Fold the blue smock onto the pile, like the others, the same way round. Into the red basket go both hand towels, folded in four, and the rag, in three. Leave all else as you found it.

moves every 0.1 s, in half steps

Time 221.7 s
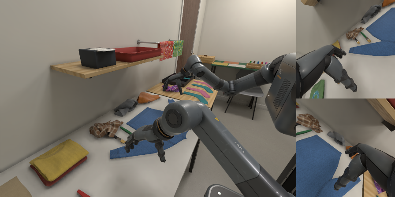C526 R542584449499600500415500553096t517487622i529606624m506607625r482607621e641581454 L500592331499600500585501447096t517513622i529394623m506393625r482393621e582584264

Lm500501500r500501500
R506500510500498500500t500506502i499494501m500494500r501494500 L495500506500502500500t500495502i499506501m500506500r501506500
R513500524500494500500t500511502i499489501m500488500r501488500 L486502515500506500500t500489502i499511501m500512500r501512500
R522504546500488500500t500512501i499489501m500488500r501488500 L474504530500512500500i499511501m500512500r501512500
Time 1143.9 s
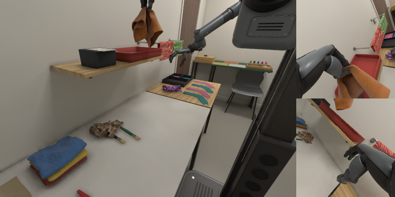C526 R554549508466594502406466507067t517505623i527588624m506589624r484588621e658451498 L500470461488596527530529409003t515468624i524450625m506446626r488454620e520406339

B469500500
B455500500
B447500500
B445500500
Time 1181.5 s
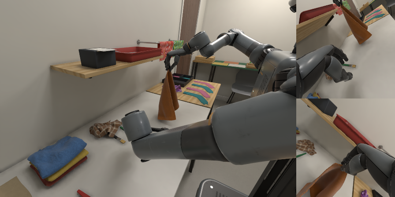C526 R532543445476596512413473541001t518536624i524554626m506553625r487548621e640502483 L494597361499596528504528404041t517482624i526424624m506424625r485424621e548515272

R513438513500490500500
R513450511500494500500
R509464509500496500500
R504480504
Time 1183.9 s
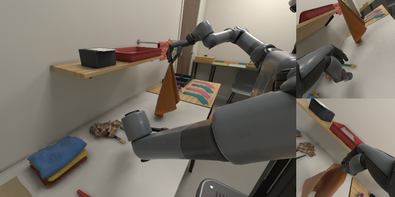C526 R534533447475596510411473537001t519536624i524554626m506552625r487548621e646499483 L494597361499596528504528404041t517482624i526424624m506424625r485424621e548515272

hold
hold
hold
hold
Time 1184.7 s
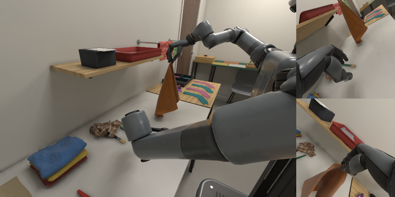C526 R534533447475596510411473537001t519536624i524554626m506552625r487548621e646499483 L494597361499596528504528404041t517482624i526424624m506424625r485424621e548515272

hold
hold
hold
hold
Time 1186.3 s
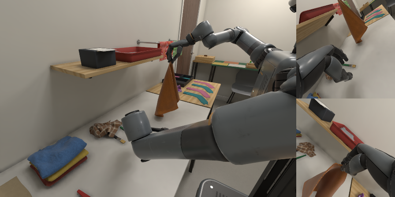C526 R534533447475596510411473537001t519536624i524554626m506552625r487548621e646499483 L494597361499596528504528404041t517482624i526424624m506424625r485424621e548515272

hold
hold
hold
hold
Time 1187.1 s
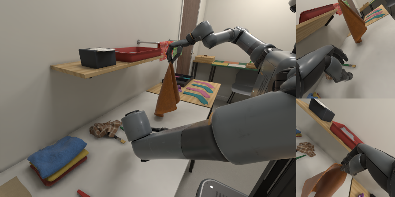C526 R534533447475596510411473537001t519536624i524554626m506552625r487548621e646499483 L494597361499596528504528404041t517482624i526424624m506424625r485424621e548515272

hold
hold
hold
hold
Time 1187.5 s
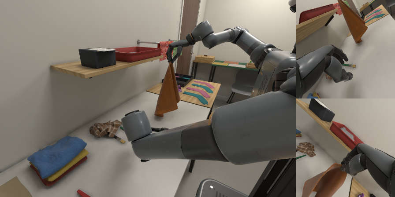C526 R534533447475596510411473537001t519536624i524554626m506552625r487548621e646499483 L494597361499596528504528404041t517482624i526424624m506424625r485424621e548515272

hold
hold
hold
hold
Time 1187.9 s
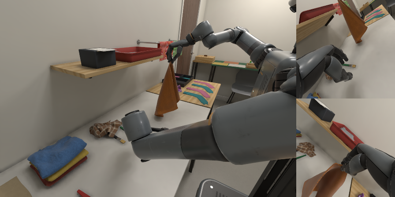C526 R534533447475596510411473537001t519536624i524554626m506552625r487548621e646499483 L494597361499596528504528404041t517482624i526424624m506424625r485424621e548515272

Le504510493
hold
Le504518491
hold
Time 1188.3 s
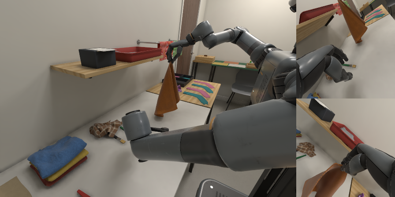C526 R534533447475596510411473537001t519536624i524554626m506552625r487548621e646499483 L494597361499596527504527404041t517482624i526424624m506424625r485424621e548517271

Le504518491
hold
Le504518493
Le504522493
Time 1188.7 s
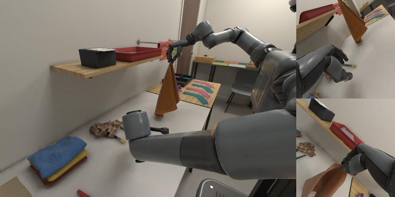C526 R534533447475596510411473537001t519536624i524554626m506552625r487548621e646499483 L494597361499596527504527404041t517482624i526424624m506424625r485424621e549520270

Le504524493
Le503522495
Le506518492
Le506522492
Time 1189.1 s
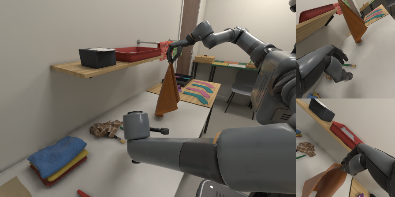C526 R534533447475596510411473537001t519536624i524554626m506552625r487548621e646499483 L494597361499596527504527404041t517482624i526424624m506424625r485424621e550525268

R498498499501502503500 L503498504504502497500
R498498499502504501500 L506500505505508494500
R496500498500508500500 L511500510507514490500
R495498497498510499500 L514500512509518487500
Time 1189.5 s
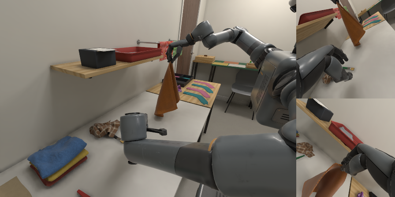C526 R534533447475596512413473541001t518536624i524554626m506552625r487548621e645499483 L496597363506595531499531405041t517482624i526424624m506424625r485424621e549529268

R495498497498512499500e483490494 L516500512510518485500
R495496497500512500500 L515500514512520486500e483538516
R495498497500512500500 L515500514512520486500
R496498496501512498500 L514502512510520485500
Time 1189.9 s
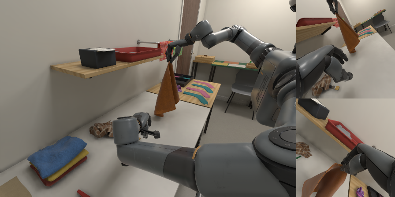C526 R532533447477596513417473549001t518536624i524554626m506552625r487548621e641497481 L500597366521591537489539409041t517482624i526424624m506424625r485424621e546536271

R495498497501514498500 L513500511510520485500
R495498497500514500500 L513502511510518485500
R495498497500512500500 L511500510509506487500
R496498496500512500500 L510500507506494487500
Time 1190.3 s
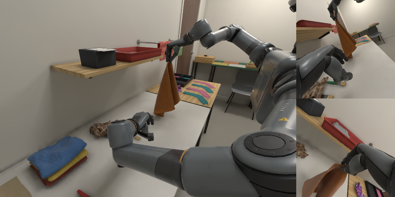C526 R531533446479597515422474557001t518536624i524554626m506553625r487548621e636496480 L503597368534585540486547413041t517482624i526424624m506424625r485424621e543542275

R497498496500512500500 L512500508504484488500
R497498496500512500500 L512500508503478490500
R495498497498512499500 L511500505503476490500
R495498497498512499500 L511500505501476489500
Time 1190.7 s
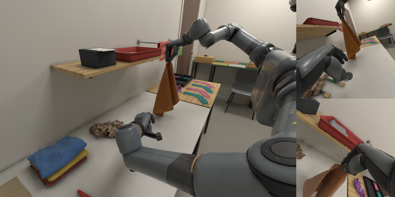C526 R530532445481597516427475564001t518536624i524554626m506553625r487548621e632495478 L505597370534581547504549413041t517482624i526424624m506424625r485424621e546541272

R495498497500512500500 L512500508501476489500
R495500497501512498500 L512500508503476490500
R495498497501512498500e482488487 L513500506503476490500
R496498496500512500500 L513500506503476490500
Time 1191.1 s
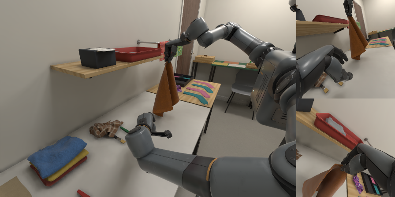C526 R529532445483597518433475570001t518536624i524554626m506553625r487548621e628494476 L508597372531578554523549416041t517482624i526424624m506424625r485424621e551539267

R496498496500514500500 L511500505503476490500
R495500497500514500500 L510500507503476490500
R495500497500512500500 L510500507504476488500
R495498497500512500500m500486492 L512500508501476489500
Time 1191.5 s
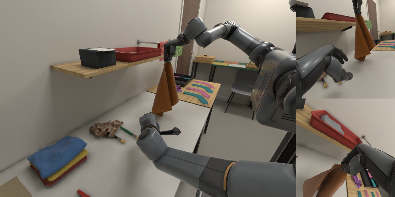C526 R528532444485597519440475577001t517536624i524554626m506553625r487548621e624493473 L510597373527575561542548423041t517482624i526424624m506424625r485424621e555538264

R495498497500512500500 L512500508501476489500
R495500497498512499500 L512500508503476490500
R495500497498512499500 L511500505503476490500
R494498495500512500500 L511500505501476489500
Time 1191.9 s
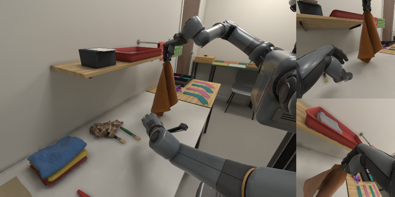C526 R527532444487597520448476582001t517536624i524554626m506553625r487548621e620493471 L512597375521572566558545432041t517482624i526424624m506424625r485424621e560541260

R494498495500512500500 L510500507501476489500
R494500495500512500500 L510500507503474490500
R493500496500514500500 L511500505503474490500
R493500496500512500500 L511500505503476490500
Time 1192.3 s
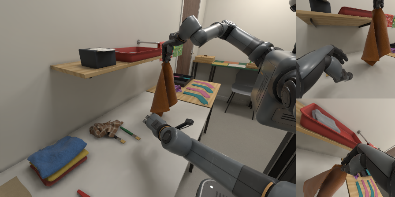C526 R525532443489597521456477587001t517536624i524554626m506553625r487548621e615492467 L514597376514570570574540445041t517482624i526424624m506424625r485424621e569551257

R493500496500512500500 L510500507503476490500
R493500496498512499500 L510500507501476489500
R492500494498512499500e484490479 L510500507501476489500
R492498494500512500500e487482476 L510500507503476490500
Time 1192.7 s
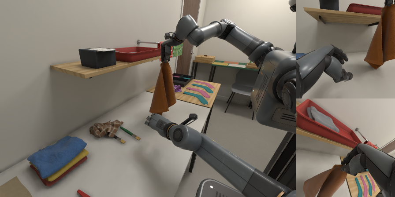C526 R524532442492597521464478590001t517536624i524554626m506553625r487548621e612492464 L515597378507568573585534460041t517482624i526424624m506424625r485424621e580564258

R494500495500512500500e487484476 L509500504503476490500
R494500495500512500500e487486476 L509498504503476490500
R492500498500514500500e487488476 L508500506501476489500
R492500498500512500500e487488476 L508500506502476487500
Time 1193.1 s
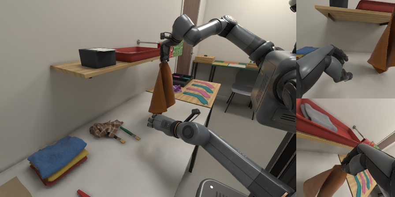C526 R522532441494597522473478594001t517536624i524554626m506553625r487548621e609488459 L517597379499567575593528477041t517482624i526424624m506424625r485424621e591577263

R495500497498512499500e489488477 L508498506503476490500
R496500496498512499500 L509500504503476490500
R496500496500512500500e489490477 L509500504501476489500e545548549
R496500496500512500500e490486475 L506500505501476489500e543544553
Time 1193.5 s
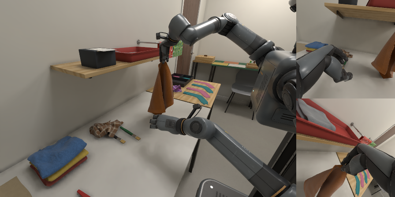C526 R521532440496598521481478596001t516536624i524554626m506553625r487548621e606486454 L518596380491566575597521492041t517482624i526424624m506424625r485424621e600587271

R500500500500500500500e500500500 L500500500500500500500
hold
hold
hold
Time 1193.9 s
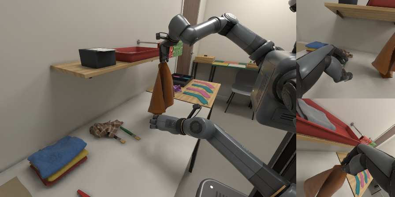C526 R521533440496598521480479596001t516536624i524554626m506553625r487548621e606486454 L518597379491567574597521492041t517482624i526424624m506424625r485424621e600587271

R501498498
L501500498
L501500498500500500500e491492491
Le481484484
